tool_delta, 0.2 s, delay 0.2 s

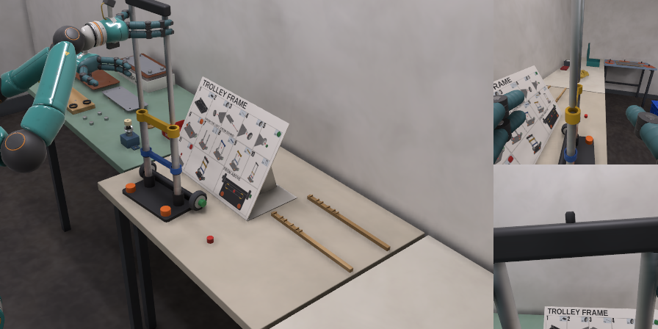R -252 516 1577, 73 1 69, 69 0 -73, 126, tips 0 -86 139, 12 83 141, -12 83 141. L -399 723 1696, 76 9 -64, -65 0 -76, 105, tips 0 62 146, 12 -60 146, -12 -60 146. Base. Camera 1823, 0 52 86, 100 1 0

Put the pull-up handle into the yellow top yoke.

R491502498500501501500t500546512i500463510m500467510 L500500500500500500501t500501500i500501500m500501500 B500500500
